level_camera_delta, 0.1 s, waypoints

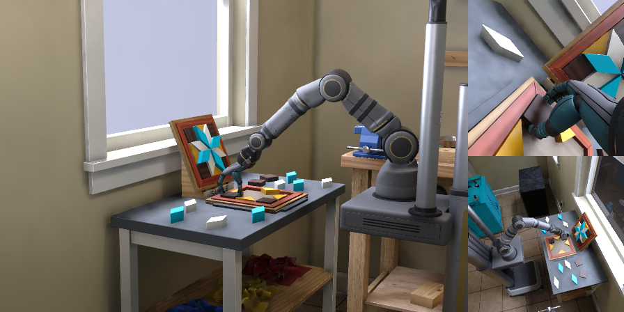R -8 494 2100, 1 100 2, -87 0 49, 51, tips 12 7 104, 18 71 105, 4 71 105. Base. Camera 527, 0 17 99, 100 -1 0

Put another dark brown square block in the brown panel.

R499500501500500500485t500504500i500498500m500498500 B499500500
